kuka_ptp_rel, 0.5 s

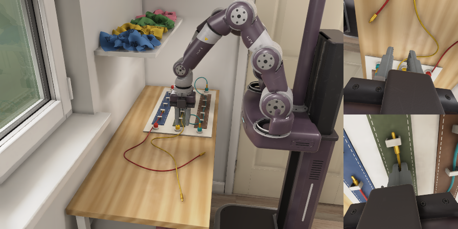R joints -1 21 37 94 0 28 91, 425 -186 24, -1 0 -100, -100 1 1, 4. L joints -11 19 5 120 0 36 100, 392 126 129, 0 0 -100, 100 -1 0, 30. Torso joints 646. Base. Camera 271 1201 713, 13 -88 -46, -99 -15 0

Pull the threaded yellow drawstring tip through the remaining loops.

R: PTP_REL {A1 5.20, A2 0.10, A3 -0.23, A4 -0.19, A5 -0.45, A6 0.41, A7 -4.75}
R: GRIP(29.8)
